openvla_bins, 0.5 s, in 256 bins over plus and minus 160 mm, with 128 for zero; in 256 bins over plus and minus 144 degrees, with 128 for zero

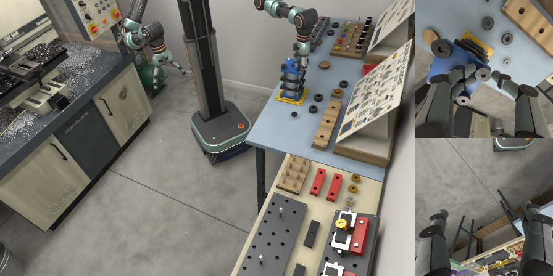R -173 -270 1316, 22 72 66, 89 -42 16, 126, tips 0 -75 146, 12 74 147, -12 74 147. L 432 -327 1313, 15 65 74, 4 75 -66, 27, tips 0 22 145, 12 -21 146, -12 -21 146. Base. Camera 1866, -15 -66 -74

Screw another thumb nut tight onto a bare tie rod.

128 128 128 128 128 128 255 128 128 128 128 128 128 128 128 128 128 128 128 128 128 128 11 128 117 125 128 137 126 128 138 126 128 128 128
